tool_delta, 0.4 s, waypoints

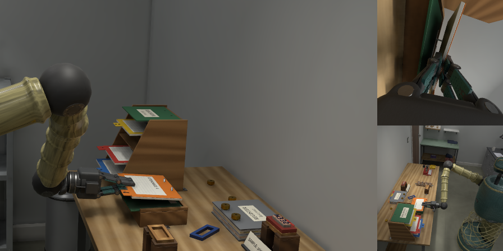R -140 581 1698, 95 8 30, 8 -100 2, 7. Base. Camera 1467, 2 22 97, 100 -7 0

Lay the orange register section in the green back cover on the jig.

R500486502504500500493 B500500500
